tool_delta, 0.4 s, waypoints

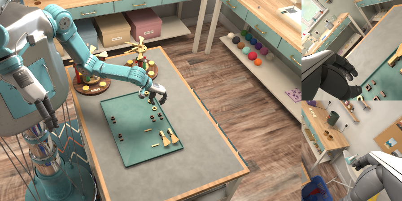R -266 593 500, 0 100 0, 71 0 -71, 96, tips 15 -12 123, 21 106 124, 4 106 125. L 80 1069 992, 0 100 1, -95 0 -30, 22, tips 15 -28 124, 24 -65 125, 6 -65 125. Base. Camera 1208, 3 73 68, 100 -4 0

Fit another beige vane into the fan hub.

R500500500500500500500 L629505559500501490501t500500500i500500500m500500500 B500500500
